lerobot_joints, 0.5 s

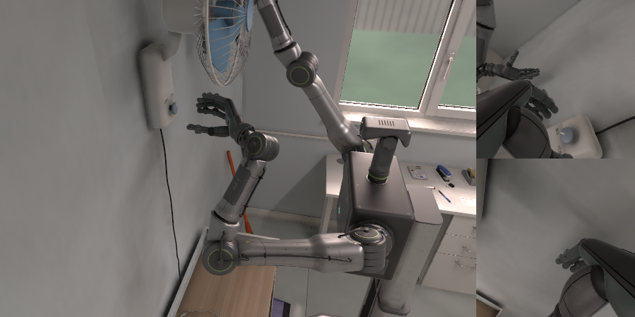R joints 137 29 15 13 -116 4, 644 -207 1807, 0 0 -100, 100 0 0, 114, tips 18 -13 147, 25 124 148, 5 125 149, -15 125 145, -33 123 122. L joints 83 32 119 45 -87 -50, 642 132 1699, 100 0 1, 0 98 -17, 75, tips 18 -10 148, 25 -103 149, 5 -102 149, -15 -102 145, -33 -105 129. Torso joints 857. Camera 320 1033 2179, 18 -82 -55, -98 -22 1
{"right_j1.pos": 137.0, "right_j2.pos": 28.9, "right_j3.pos": 15.3, "right_j4.pos": 12.9, "right_j5.pos": -116.0, "right_j6.pos": 4.4, "right_grip.pos": 100, "right_thumb_x.pos": 17.7, "right_thumb_y.pos": -12.7, "right_thumb_z.pos": 147.0, "right_index_x.pos": 25.1, "right_index_y.pos": 124.1, "right_index_z.pos": 148.4, "right_middle_x.pos": 4.7, "right_middle_y.pos": 124.6, "right_middle_z.pos": 149.1, "right_ring_x.pos": -14.9, "right_ring_y.pos": 125.1, "right_ring_z.pos": 144.7, "right_little_x.pos": -33.4, "right_little_y.pos": 122.9, "right_little_z.pos": 122.4, "left_j1.pos": 82.7, "left_j2.pos": 32.1, "left_j3.pos": 119.4, "left_j4.pos": 45.1, "left_j5.pos": -87.4, "left_j6.pos": -50.4, "left_grip.pos": 65, "left_thumb_x.pos": 17.8, "left_thumb_y.pos": -9.9, "left_thumb_z.pos": 148.0, "left_index_x.pos": 24.6, "left_index_y.pos": -102.8, "left_index_z.pos": 148.9, "left_middle_x.pos": 5.0, "left_middle_y.pos": -101.7, "left_middle_z.pos": 148.5, "left_ring_x.pos": -14.8, "left_ring_y.pos": -102.3, "left_ring_z.pos": 144.9, "left_little_x.pos": -32.7, "left_little_y.pos": -105.4, "left_little_z.pos": 129.4, "t1.pos": 856.7}

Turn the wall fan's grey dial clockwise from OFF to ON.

{"right_j1.pos": 136.9, "right_j2.pos": 28.9, "right_j3.pos": 15.3, "right_j4.pos": 12.9, "right_j5.pos": -115.9, "right_j6.pos": 4.4, "right_grip.pos": 100, "right_thumb_x.pos": 17.7, "right_thumb_y.pos": -12.6, "right_thumb_z.pos": 147.0, "right_index_x.pos": 25.1, "right_index_y.pos": 124.1, "right_index_z.pos": 148.4, "right_middle_x.pos": 4.7, "right_middle_y.pos": 124.6, "right_middle_z.pos": 149.1, "right_ring_x.pos": -14.9, "right_ring_y.pos": 125.1, "right_ring_z.pos": 144.7, "right_little_x.pos": -33.4, "right_little_y.pos": 122.9, "right_little_z.pos": 122.4, "left_j1.pos": 77.9, "left_j2.pos": 43.0, "left_j3.pos": 130.2, "left_j4.pos": 52.7, "left_j5.pos": -86.2, "left_j6.pos": -40.5, "left_grip.pos": 69, "left_thumb_x.pos": 17.8, "left_thumb_y.pos": -7.3, "left_thumb_z.pos": 147.9, "left_index_x.pos": 24.5, "left_index_y.pos": -104.6, "left_index_z.pos": 148.9, "left_middle_x.pos": 5.2, "left_middle_y.pos": -103.6, "left_middle_z.pos": 148.5, "left_ring_x.pos": -14.8, "left_ring_y.pos": -104.8, "left_ring_z.pos": 144.8, "left_little_x.pos": -32.5, "left_little_y.pos": -106.7, "left_little_z.pos": 129.5, "t1.pos": 856.7}
